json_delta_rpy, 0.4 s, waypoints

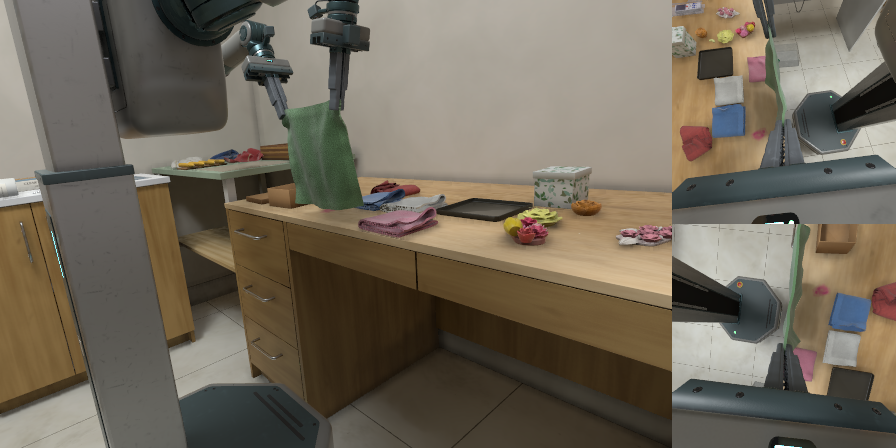R 383 -106 1013, -8 14 -99, 100 1 -8, 3. L 382 120 1013, -6 -50 -86, -100 2 6, 3. Base. Camera -209 -832 962, 59 77 -23, 78 -62 -9

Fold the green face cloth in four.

{"right": {"position": {"x": -53.1, "y": -2.2, "z": -25.0}, "rotation": {"roll": 0.0, "pitch": 8.4, "yaw": 0.7}, "grip": 0.03}, "left": {"position": {"x": -46.1, "y": -1.4, "z": -25.0}, "rotation": {"roll": -0.3, "pitch": 9.1, "yaw": -2.3}}, "base": {"forward": 0.9, "left": 0.0, "turn_left": 0.0}}
